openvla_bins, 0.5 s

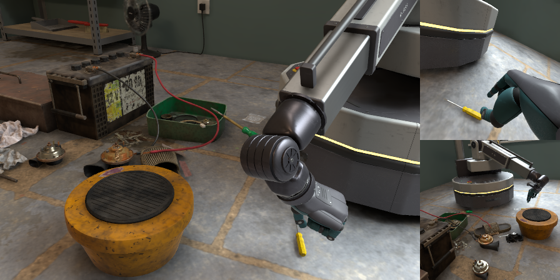R 202 161 660, 0 69 72, 100 7 -6, 10, tips 15 27 122, 15 68 123, 6 36 87, -9 31 78, -18 32 70. Camera 517, 3 -89 -45

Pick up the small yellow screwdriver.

128 141 135 128 128 128 28 128 128 128 128 128 128 128 128 128 128 128 128 128 128 128
